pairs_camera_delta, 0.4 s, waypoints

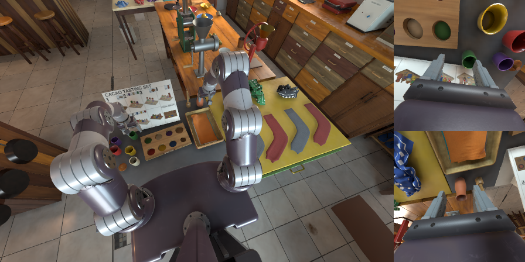R 52 -219 875, -9 19 98, -96 25 -14, 65. L -405 1 847, 0 49 87, -96 25 -13, 68. Base. Camera 844, 0 -49 -87

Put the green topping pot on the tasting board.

R: position x=+6 y=-9 z=+2 rotation rx=+1.3 ry=-0.3 rz=+0.2 | L: position x=-35 y=-1 z=+24 rotation rx=+0.2 ry=-0.4 rz=+0.2
